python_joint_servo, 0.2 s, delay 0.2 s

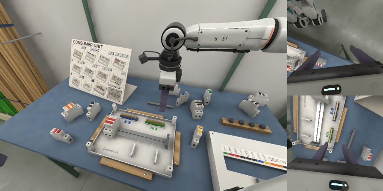R joints 113 45 -108 104 -75 84 -6, 454 -206 126, 0 1 -100, 88 -47 0, 61. L joints 115 77 -98 119 103 -101 43, 360 353 163, 0 0 -100, 0 100 0, 128. Torso joints 347. Base. Camera 150 -25 473, 71 -23 -67, -30 -95 0
right.servo_j([1.967, 0.778, -1.883, 1.809, -1.305, 1.472, -0.111])
right.gripper.move(0.061)
left.servo_j([2.013, 1.345, -1.716, 2.076, 1.799, -1.771, 0.748])
left.gripper.move(0.128)
torso.move(0.347)
base.move(0.000, 0.000, 0.000)

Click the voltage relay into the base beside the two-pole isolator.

right.servo_j([2.017, 1.053, -1.937, 1.801, -1.358, 1.547, -0.423])
left.servo_j([2.015, 1.343, -1.715, 2.076, 1.800, -1.774, 0.749])
torso.move(0.346)
